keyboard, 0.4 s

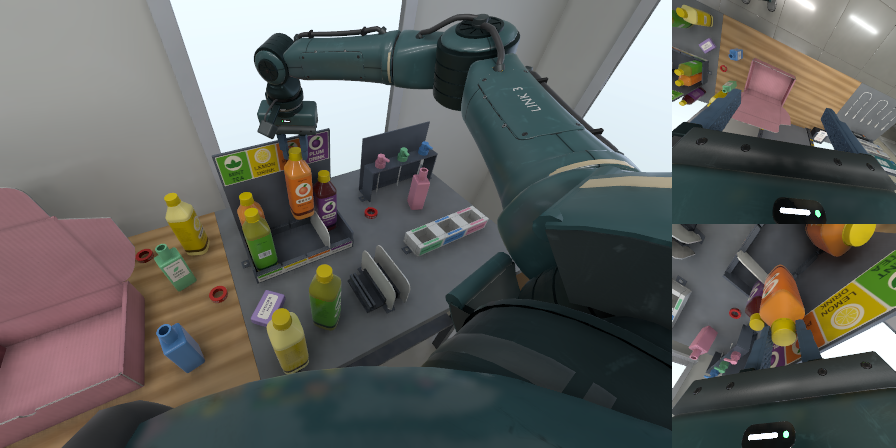R -93 347 563, 2 98 21, -100 0 7, 32. L -480 -39 4, 0 100 0, -81 0 -59, 110. Base. Head -36 46. Camera 625, 0 72 70, 100 0 0

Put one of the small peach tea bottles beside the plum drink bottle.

R> f53 w1 x31
